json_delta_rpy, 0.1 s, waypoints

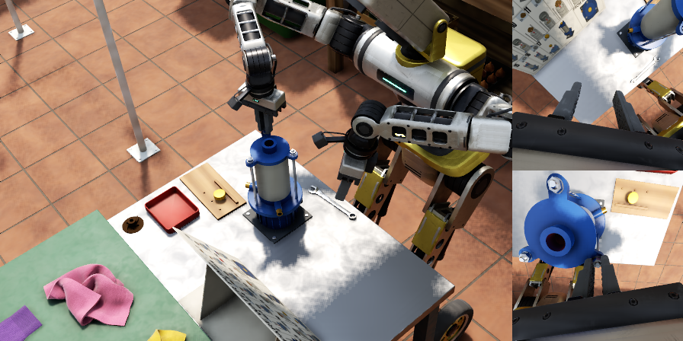R 359 -205 282, 0 0 -100, 30 -95 0, 12. L 388 114 336, 15 -21 -97, -80 -59 0, 50. Base. Camera 1080 853 1438, -38 -59 -71, -78 62 -10

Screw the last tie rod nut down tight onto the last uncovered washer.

{"right": {"position": {"x": -0.2, "y": -0.2, "z": 0.8}, "rotation": {"roll": 0.0, "pitch": 0.1, "yaw": -14.9}, "grip": 0.08}, "left": {"position": {"x": 0.2, "y": -0.2, "z": 0.4}, "rotation": {"roll": 0.0, "pitch": -0.2, "yaw": -0.2}}, "base": {"forward": -0.6, "left": 0.0, "turn_left": 0.0}}
